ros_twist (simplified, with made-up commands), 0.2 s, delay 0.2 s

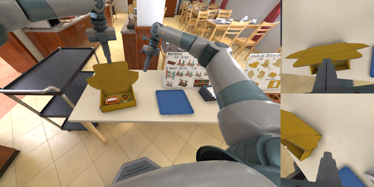R 708 -218 197, -13 32 -94, 37 -86 -35, 0. L 688 18 315, 1 -1 -100, -3 -100 1, 0. Base. Head -15 48. Camera 129 -22 609, 64 -18 -74, -27 -96 0

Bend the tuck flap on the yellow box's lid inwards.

right_twist: {linear: {x: -0.004, y: 0.002, z: 0.000}, angular: {x: 0.00, y: 0.00, z: 0.00}}
right_gripper: {position: 0.000}
left_twist: {linear: {x: -0.073, y: 0.001, z: -0.101}, angular: {x: 0.00, y: 0.00, z: 0.00}}
left_gripper: {position: 0.005}
cmd_vel: {linear: {x: 0.000, y: 0.000}, angular: {z: 0.00}}
head: {pan: 0.00, tilt: 0.00}
